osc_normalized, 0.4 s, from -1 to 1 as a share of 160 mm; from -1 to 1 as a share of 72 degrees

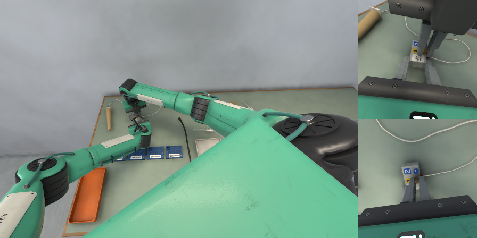R 700 -171 38, 1 0 -100, -17 -98 0, 8. L 676 -154 19, 85 -19 -50, -22 -98 0, 34. Base. Head -35 54. Camera 117 -44 766, 48 -34 -81, -57 -82 0

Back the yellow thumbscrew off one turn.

[0.002, -0.013, 0.000, -0.002, 0.005, 0.482, 0.99, 0.000, 0.000, 0.000, 0.000, 0.000, 0.000, 0.56, 0.000, 0.000, 0.000, 0.000, 0.000]
